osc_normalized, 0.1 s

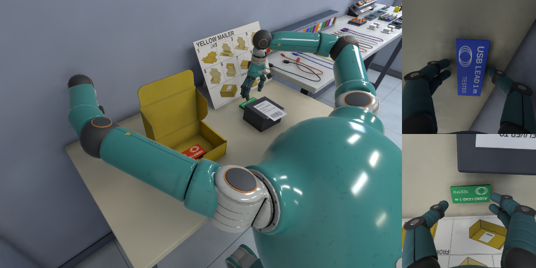R 509 -278 869, 0 -1 -100, -7 100 -1, 77, tips 0 -48 146, 12 46 147, -12 46 147. L 673 362 816, -1 0 -100, 95 30 -1, 69, tips 0 43 145, 12 -43 147, -12 -43 147. Base. Camera -66 436 1444, 59 -43 -68, -59 -81 0

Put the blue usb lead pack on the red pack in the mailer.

[0.000, 0.000, 0.000, 0.000, 0.000, 0.000, -0.22, 0.000, 0.000, 0.000, 0.000, 0.000, 0.000, 0.000, 0.000, 0.000, 0.003, 0.002, 0.007, 0.000, 0.000, 0.000, 0.06, 0.000, -0.016, 0.000, 0.000, 0.016, -0.002, 0.000, 0.017, -0.001, 0.000, 0.000, 0.000]
